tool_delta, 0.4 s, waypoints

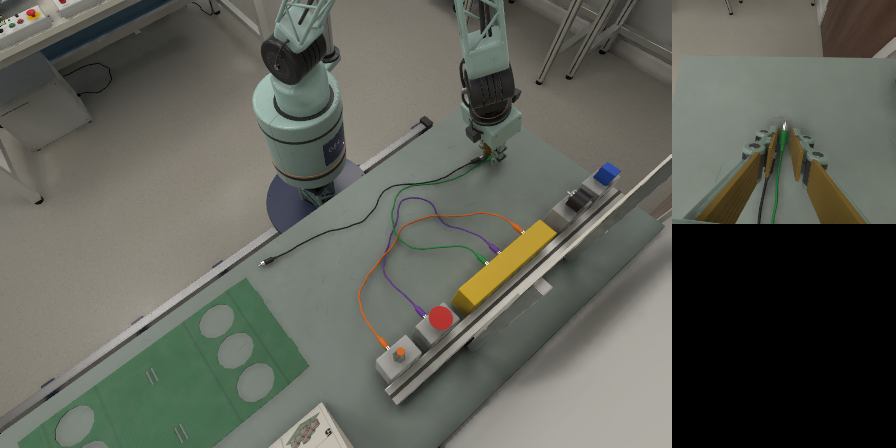R 367 925 696, 30 94 18, 50 0 -87, 22. Base. Camera 953, -7 88 47, 100 8 0

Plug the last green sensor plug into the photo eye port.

R500500501500500500480 B500500500
